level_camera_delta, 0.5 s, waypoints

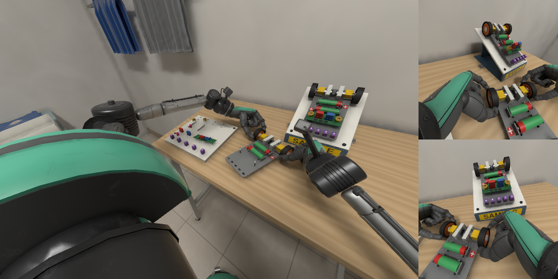R 209 377 344, -35 71 62, 87 -1 50, 29, tips 16 16 124, 15 77 125, 6 43 65, -10 41 58, -21 40 53. L 139 376 467, 36 71 -61, -87 1 -49, 29, tips 15 -16 124, 16 -77 126, 6 -44 65, -9 -41 58, -21 -40 52. Base. Head 52 33. Camera 1258, -9 63 77, 99 14 0

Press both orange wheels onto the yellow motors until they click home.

R500500499500500500509t500493500i500508500m500500503r500499502l500500501 L499499501500500500509t499507500i500493500m500500503r500501502l500501501 B500500500
